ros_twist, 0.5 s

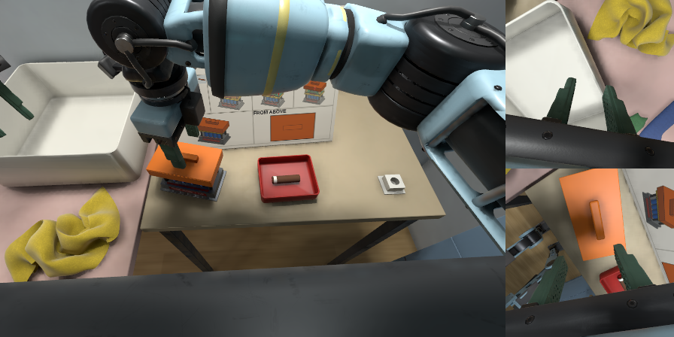R 443 101 969, 1 1 -100, 97 -26 1, 60. L 471 374 1019, 1 0 -100, -79 61 -1, 36. Base. Head -3 58. Camera 183 -3 1297, 53 -3 -84, -5 -100 0

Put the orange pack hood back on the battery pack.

right_twist: {linear: {x: -0.044, y: -0.042, z: 0.056}, angular: {x: 0.00, y: 0.00, z: 0.00}}
right_gripper: {position: 0.060}
left_twist: {linear: {x: 0.000, y: 0.000, z: 0.000}, angular: {x: 0.00, y: 0.00, z: 0.00}}
left_gripper: {position: 0.036}
cmd_vel: {linear: {x: 0.000, y: 0.000}, angular: {z: 0.000}}
head: {pan: 0.00, tilt: 0.00}
